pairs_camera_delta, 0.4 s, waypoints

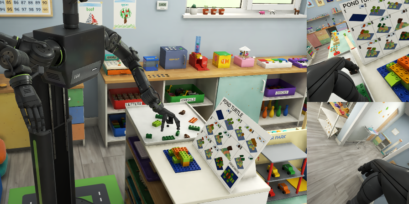R -364 62 1035, -5 91 40, 63 34 -70, 81, tips 13 -10 103, 18 89 104, 3 90 105, -11 90 102, -24 88 86. L 88 140 1763, 8 100 1, -95 8 -29, 78, tips 13 6 105, 20 -84 106, 5 -84 105, -9 -34 55, -18 -33 50. Base. Camera 910, 5 -92 -40

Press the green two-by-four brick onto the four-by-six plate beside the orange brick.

R: position x=+0 y=+0 z=+0 rotation rx=+0.0 ry=+0.0 rz=+0.1 thumb thumb_x=+0 thumb_y=+0 thumb_z=+0 | L: position x=-7 y=+1 z=+20 rotation rx=+0.2 ry=-0.1 rz=+0.1 grip=+1 thumb thumb_x=+0 thumb_y=+0 thumb_z=+0 index index_x=+0 index_y=+1 index_z=+0 middle middle_x=+0 middle_y=-1 middle_z=+0 little little_x=+0 little_y=+0 little_z=+0 | base forward=+0 left=+0 turn_left=+0.0
